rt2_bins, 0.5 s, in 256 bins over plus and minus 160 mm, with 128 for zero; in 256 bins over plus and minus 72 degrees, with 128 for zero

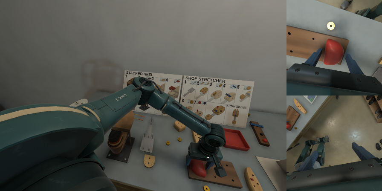R 268 -399 401, 0 0 -100, 0 -100 0, 110. L 442 46 43, 0 0 -100, -54 84 0, 76. Base. Head 43 34. Camera 94 60 587, 60 56 -56, 68 -73 0

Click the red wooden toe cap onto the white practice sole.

0 128 128 128 128 128 128 0 128 128 120 128 128 129 201 128 128 128 128 128
